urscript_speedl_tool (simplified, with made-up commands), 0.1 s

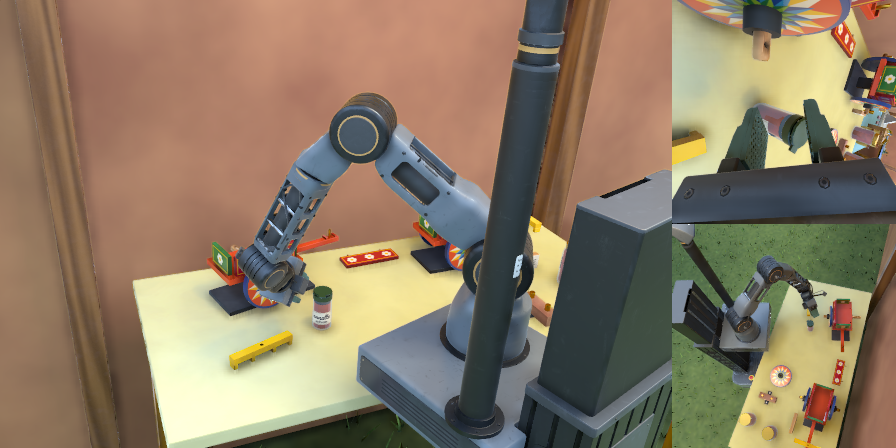R -58 726 1174, 29 66 70, 33 -75 57, 39. Base. Camera 1585, 2 44 90, 100 -4 0

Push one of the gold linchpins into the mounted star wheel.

speedl(in_tool([-0.196, 0.105, -0.028, 0.99, -0.40, -0.40]), a=5)
rq_move(174)
set_base([0.000, 0.000, 0.00])
